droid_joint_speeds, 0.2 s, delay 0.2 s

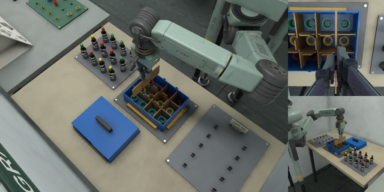R joints -32 113 71 111 62 99 -77, 586 -202 169, 0 0 -100, -13 -99 0, 2. Torso joints 583. Base. Camera 973 79 890, -38 -29 -88, -57 82 -2

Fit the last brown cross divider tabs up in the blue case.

[0.00, -0.07, 0.12, 0.10, 0.11, -0.11, -0.04, 1.00, 0.000, 0.000, 0.000, 0.00]
